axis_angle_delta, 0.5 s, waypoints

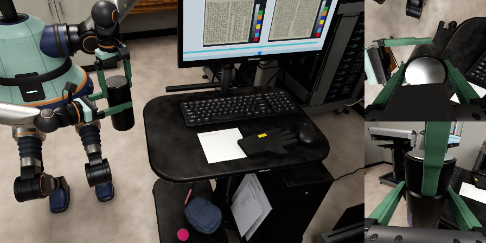R 322 291 880, -41 90 -14, 91 41 0, 80. L 325 286 920, 0 0 -100, -44 90 0, 75. Camera 1083 261 1409, -73 23 -65, 29 96 1

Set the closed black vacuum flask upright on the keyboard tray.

right position: 2.8 -6.1 1.0
left position: 0.1 0.1 0.2; rotation: 0.17 -0.08 0.98 0.4; gripper: 6.5
